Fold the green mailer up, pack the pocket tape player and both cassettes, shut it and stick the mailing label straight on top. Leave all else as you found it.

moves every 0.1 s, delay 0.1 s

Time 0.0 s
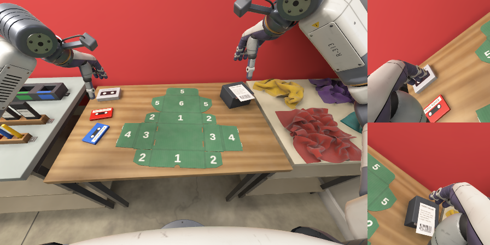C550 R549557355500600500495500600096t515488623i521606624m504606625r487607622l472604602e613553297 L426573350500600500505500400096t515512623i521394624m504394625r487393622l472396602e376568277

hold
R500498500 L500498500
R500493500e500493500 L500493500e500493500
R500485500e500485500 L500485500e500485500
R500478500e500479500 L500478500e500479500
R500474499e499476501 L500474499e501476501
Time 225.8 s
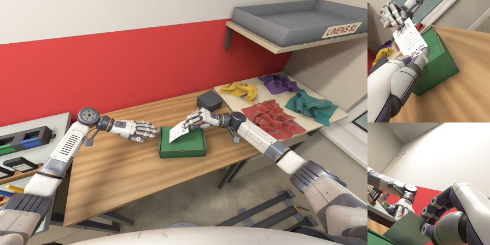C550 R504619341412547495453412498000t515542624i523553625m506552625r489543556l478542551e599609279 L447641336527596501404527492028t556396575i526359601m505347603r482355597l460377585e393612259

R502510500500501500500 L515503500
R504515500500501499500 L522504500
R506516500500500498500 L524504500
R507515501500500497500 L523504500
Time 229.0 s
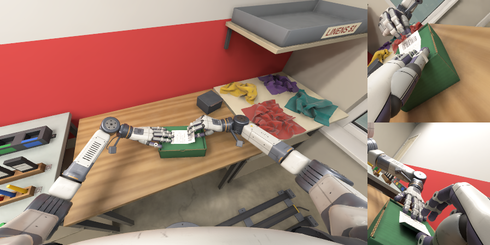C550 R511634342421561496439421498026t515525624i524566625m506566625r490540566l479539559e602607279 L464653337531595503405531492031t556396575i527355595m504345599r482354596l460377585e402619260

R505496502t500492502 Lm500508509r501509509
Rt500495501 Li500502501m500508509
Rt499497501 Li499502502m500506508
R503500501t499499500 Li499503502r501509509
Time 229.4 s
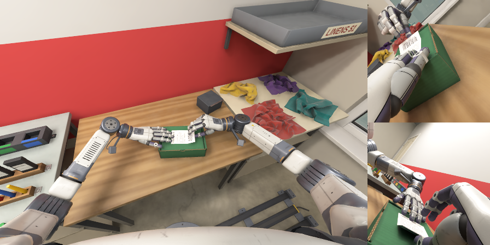C550 R512632342421561496439421498031t515520625i524566625m506566625r490540566l479539559e603606279 L464652337531595503405531492030t556396575i527356596m504345599r482354596l460377585e402619260

Rt499501500 Li499503503m500508509r501509509
Rt500503500 Lr501509509
Rt500506499 Li500500501r501509509
Rt500507499 Li500500501m500509509r501509509
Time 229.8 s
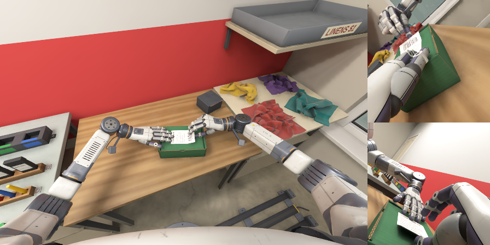C550 R512632342421561496439421498030t515521625i524566625m506566625r490540566l479539559e603606279 L464652337531595503405531492030t556396575i526357597m504345601r482355597l460377585e402619260

R499501501 Li500501502m500509510
Lr501509510
R499501502 Lm500510510
Lm500509510
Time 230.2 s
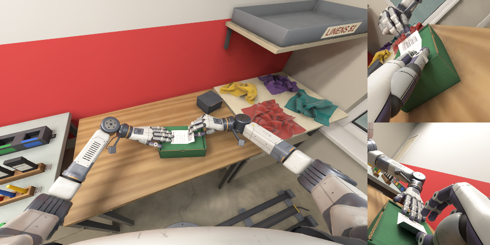C550 R512633342421561496439421498024t515527625i524566625m506566625r490540566l479539559e603606279 L464652337531595503405531492030t556396575i527357597m504346601r482355598l460377585e402619260

Lm500509509r501508508
Rt500499500i500502500m500501500 Lm500510510
R502498501t500487500i500514500m500513500 Lm500509509
R507494501t500475500i500525500m500525500 Lm500510510
R514491501t501470500i500534500m500535500
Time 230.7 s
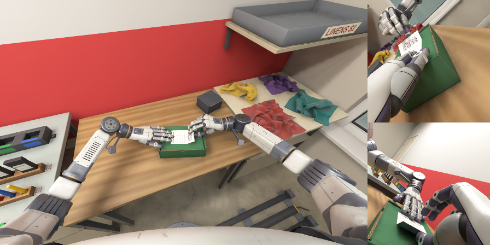C550 R512632342421561496439421498029t515525625i524569625m506569625r490540566l479539559e603606279 L464652337531595503405532492029t556396575i527357598m504346601r482356598l460377585e402619260

R521489502t501475499m500529499 Li500501501
R528486502t501480498m500517499 Li500501500
R533483501t500480495i500505498
R537478498 L498503499
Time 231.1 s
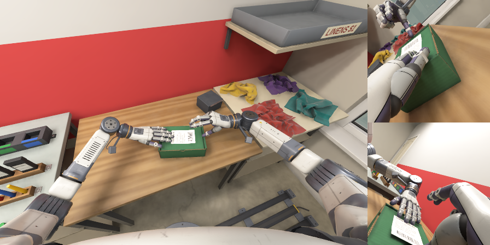C550 R520627342421561496439421498092t516497625i524603625m507605625r490540566l479539559e608603278 L464652337531595503405531492029t556396575i527357597m504346601r482356598l460377585e402619260

R540473494t499496499 L499493499i500502502r501507507
R542470490t499502501 L512490500i500499500
R542468487t500504502 L530493501i500499500r501505504
R532476489t500503501 L535501501i500498499m500506505r501504503
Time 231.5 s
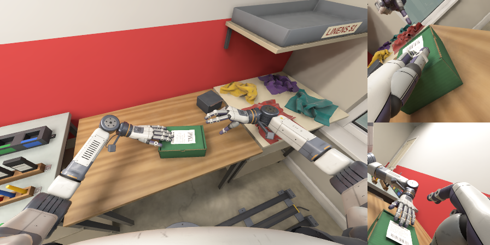C550 R536616340421562497439421498096t515485622i523602626m507606625r490540566l479539559e619595272 L465649336529596502405529491026t556396575i527358598m504352607r483361604l460377585e402618261

R516489495 L523508501m500502502
L509512501m500501501r500501501
L502515500i500499499m500503502r499500500
R499501502 L501514500i500499498m499502502r499499499
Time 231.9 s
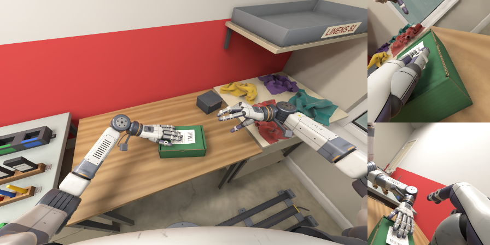C550 R545610337421561496439421498096t515488623i523602626m507606625r490540566l479539559e624590268 L475650337529596502405529491027t556396575i527356597m505351607r484361603l460377585e407620263

Lm499502502r498500500
L501504499r498500501
L501495499i500499498m499503503r498501501
L513492500i500499498r498500500
